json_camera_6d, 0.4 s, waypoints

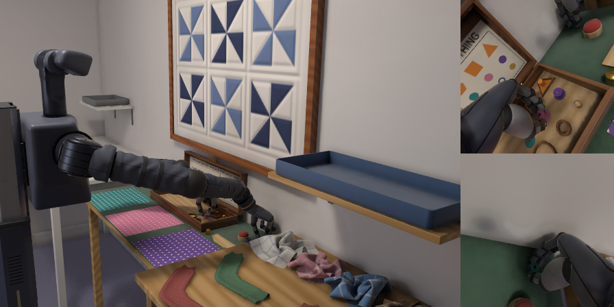R 122 314 1691, 0 97 23, 99 -3 13, 13, tips 15 33 124, 23 61 125, 6 61 125, -10 43 56, -22 42 51. L -100 253 1861, -1 97 23, -99 2 -13, 12, tips 15 -31 124, 24 -58 125, 6 -59 125, -10 -43 56, -22 -42 51. Base. Camera 705, 1 -97 -23
{"right": {"position": [0.122, 0.314, 1.691], "rotation": [-0.135, -0.228, 0.964, 0.991, -0.027, 0.132], "gripper": 0.013, "thumb": [0.015, 0.033, 0.124], "index": [0.023, 0.061, 0.125], "middle": [0.006, 0.061, 0.125], "ring": [-0.010, 0.043, 0.056], "little": [-0.022, 0.042, 0.051]}, "left": {"position": [-0.100, 0.253, 1.861], "rotation": [0.133, 0.226, -0.965, -0.991, 0.020, -0.132], "gripper": 0.012, "thumb": [0.015, -0.031, 0.124], "index": [0.024, -0.058, 0.125], "middle": [0.006, -0.059, 0.125], "ring": [-0.010, -0.043, 0.056], "little": [-0.022, -0.042, 0.051]}, "base": [0.000, 0.000, 0.000]}

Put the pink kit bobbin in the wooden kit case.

{"right": {"position": [0.123, 0.313, 1.691], "rotation": [-0.134, -0.228, 0.964, 0.991, -0.029, 0.131], "gripper": 0.000, "thumb": [0.016, 0.043, 0.121], "index": [0.023, 0.056, 0.124], "middle": [0.006, 0.056, 0.123], "ring": [-0.010, 0.043, 0.056], "little": [-0.021, 0.041, 0.051]}, "left": {"position": [-0.099, 0.261, 1.863], "rotation": [0.133, 0.227, -0.965, -0.991, 0.014, -0.133], "gripper": 0.000, "thumb": [0.015, -0.039, 0.122], "index": [0.023, -0.053, 0.123], "middle": [0.006, -0.056, 0.124], "ring": [-0.010, -0.041, 0.056], "little": [-0.021, -0.041, 0.052]}, "base": [0.000, 0.000, 0.001]}
